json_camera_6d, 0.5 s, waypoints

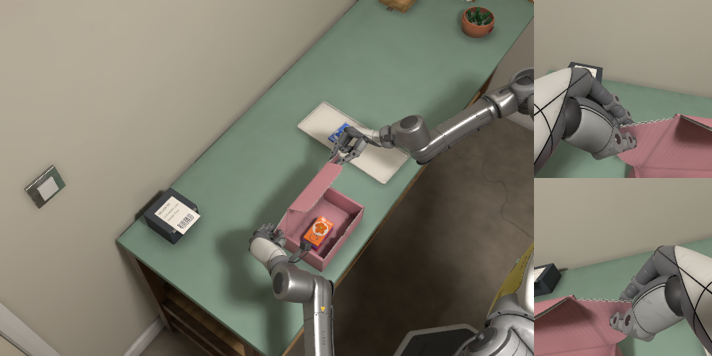R 202 -55 1629, -62 72 32, -57 -69 44, 0, tips 17 39 134, 18 60 136, 7 47 80, -11 43 71. L 22 145 1502, 29 -24 93, 91 36 -19, 2, tips 17 -40 135, 25 -59 136, 6 -58 136, -11 -56 132. Base. Camera 1500, -3 -55 -83
{"right": {"position": [0.202, -0.055, 1.629], "rotation": [-0.541, -0.090, -0.836, -0.571, -0.691, 0.443], "gripper": 0.000, "thumb": [0.017, 0.039, 0.134], "index": [0.018, 0.060, 0.136], "middle": [0.007, 0.047, 0.080], "ring": [-0.011, 0.043, 0.071]}, "left": {"position": [0.022, 0.145, 1.502], "rotation": [0.291, -0.900, -0.325, 0.913, 0.363, -0.187], "gripper": 0.002, "thumb": [0.017, -0.040, 0.135], "index": [0.025, -0.059, 0.136], "middle": [0.006, -0.058, 0.136], "ring": [-0.011, -0.056, 0.132]}, "base": [0.000, 0.000, 0.000]}

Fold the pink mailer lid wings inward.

{"right": {"position": [0.207, -0.041, 1.621], "rotation": [-0.636, -0.260, -0.727, -0.261, -0.813, 0.520], "gripper": 0.000, "thumb": [0.018, 0.056, 0.128], "index": [0.020, 0.040, 0.128], "middle": [0.007, 0.047, 0.078], "ring": [-0.011, 0.043, 0.069]}, "left": {"position": [0.043, 0.147, 1.502], "rotation": [0.057, -0.950, -0.306, 0.998, 0.060, -0.002], "gripper": 0.000, "thumb": [0.020, -0.071, 0.120], "index": [0.021, -0.040, 0.128], "middle": [0.005, -0.047, 0.130], "ring": [-0.011, -0.047, 0.129]}, "base": [0.000, 0.000, 0.000]}
